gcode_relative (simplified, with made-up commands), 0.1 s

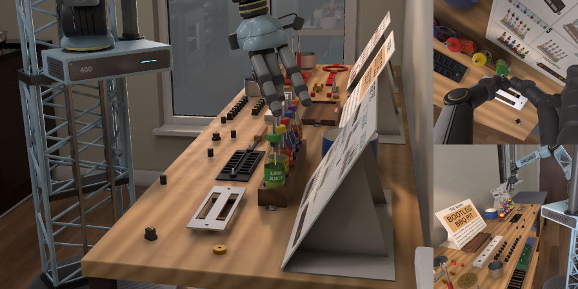R 882 83 238, 14 15 -98, 95 -31 9, 9, tips 0 -16 175, 30 108 170, 0 16 177, -30 101 174. Base. Camera 1930 -724 546, -81 51 -30, 54 84 -3

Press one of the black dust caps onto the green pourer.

G91 G1 X-0.6 Y0.6 Z-4.3 A0.0 B0.0 C0.0 S0.0
